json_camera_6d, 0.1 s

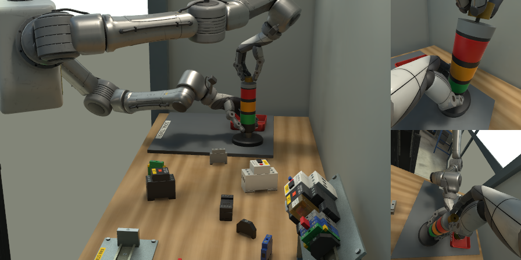R 170 -172 1835, 1 95 32, -89 -14 44, 20, tips 15 31 134, 25 67 136, 7 69 136, -11 62 132. L 171 -11 1888, 49 83 -24, -70 22 -68, 40, tips 14 -24 133, 27 -79 135, 6 -81 136, -11 -73 132. Base. Camera 656, -1 -95 -32
{"right": {"position": [0.170, -0.172, 1.835], "rotation": [-0.461, 0.284, -0.841, -0.887, -0.141, 0.439], "gripper": 0.020, "thumb": [0.015, 0.031, 0.134], "index": [0.025, 0.067, 0.136], "middle": [0.007, 0.069, 0.136], "ring": [-0.011, 0.062, 0.132]}, "left": {"position": [0.171, -0.011, 1.888], "rotation": [0.510, -0.505, -0.696, -0.704, 0.219, -0.675], "gripper": 0.040, "thumb": [0.014, -0.024, 0.133], "index": [0.027, -0.079, 0.135], "middle": [0.006, -0.081, 0.136], "ring": [-0.011, -0.073, 0.132]}, "base": [0.000, 0.000, 0.000]}

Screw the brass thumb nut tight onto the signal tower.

{"right": {"position": [0.171, -0.171, 1.836], "rotation": [-0.461, 0.284, -0.841, -0.888, -0.140, 0.439], "gripper": 0.005, "thumb": [0.018, 0.044, 0.131], "index": [0.024, 0.057, 0.133], "middle": [0.007, 0.065, 0.134], "ring": [-0.011, 0.062, 0.132]}, "left": {"position": [0.170, -0.007, 1.891], "rotation": [0.511, -0.499, -0.700, -0.703, 0.225, -0.674], "gripper": 0.025, "thumb": [0.018, -0.062, 0.119], "index": [0.023, -0.053, 0.127], "middle": [0.007, -0.064, 0.131], "ring": [-0.011, -0.073, 0.132]}, "base": [0.000, 0.000, 0.000]}
